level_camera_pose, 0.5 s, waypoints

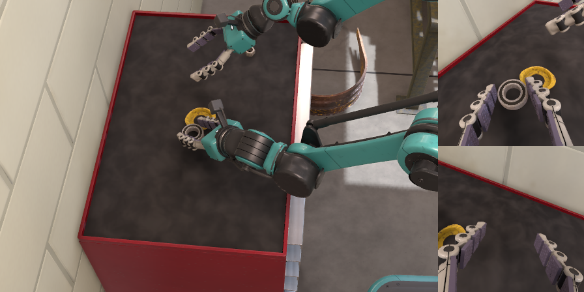R -124 1307 1076, -79 61 -9, -11 0 99, 81. L -127 1332 890, -53 60 59, 74 0 67, 49. Camera 2356, -4 84 54, 100 5 0
R469827519421561491489500599081 L468833473447560559574500567049

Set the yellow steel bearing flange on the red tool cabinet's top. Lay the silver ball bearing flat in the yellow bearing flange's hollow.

R468826525421561492490500599081 L470833480446560560574500567040
